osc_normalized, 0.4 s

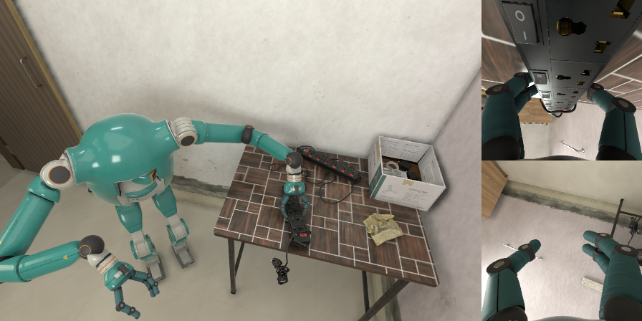R 578 -113 106, 77 36 -53, -59 72 -38, 66, tips 0 -42 146, 12 41 147, -12 41 147. L 514 540 24, 50 -24 -83, 44 90 1, 62, tips 0 39 145, 12 -39 146, -12 -40 146. Camera 977 -9 972, -63 37 -68, 51 86 0

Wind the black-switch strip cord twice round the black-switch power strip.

[0.000, 0.000, 0.000, 0.000, 0.000, 0.000, -0.05, 0.000, 0.000, 0.000, 0.000, 0.000, 0.000, 0.000, 0.000, 0.000, -0.034, -0.133, 0.014, 0.004, 0.014, 0.322, 0.26, 0.000, 0.000, 0.000, 0.000, 0.000, 0.000, 0.000, 0.000, 0.000]
